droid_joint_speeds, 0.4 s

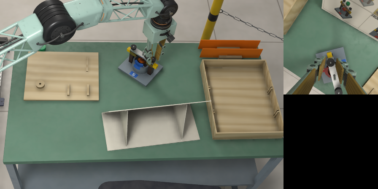R joints 3 68 40 0 72 -93, 1109 -56 141, 0 0 -100, -100 1 0, 37. Torso joints 155. Base. Camera 249 -1007 1740, 37 42 -83, 84 -53 10

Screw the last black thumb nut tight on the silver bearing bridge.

[0.00, 0.00, 0.01, 0.00, 0.00, -0.27, 0.79, 0.000, 0.000, 0.000, 0.000]
